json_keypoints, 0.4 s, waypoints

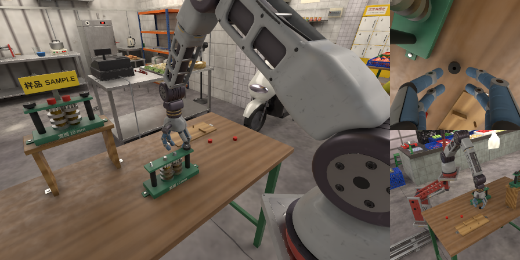R 620 -467 48, -1 -1 -100, 95 -31 0, 42, tips 19 -29 146, 18 29 147, -18 29 147, -18 -29 147. Base. Camera 501 223 516, 5 -87 -49, -100 -5 -2
{"arm": {"points": [621.0, -466.1, 167.8, 590.5, -457.5, 48.0, 649.8, -476.8, 47.7], "thumb": [18.8, -29.4, 146.2], "index": [18.4, 29.0, 146.6], "middle": [-18.4, 28.7, 146.7], "ring": [-18.4, -28.5, 146.7]}, "base": [0.0, 0.0, 0.000]}

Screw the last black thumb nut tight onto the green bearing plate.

{"arm": {"points": [617.5, -466.1, 136.5, 588.6, -453.5, 16.6, 644.6, -480.7, 16.4], "thumb": [18.8, -29.8, 146.1], "index": [18.4, 29.4, 146.4], "middle": [-18.4, 28.5, 146.7], "ring": [-18.4, -27.8, 146.1]}}
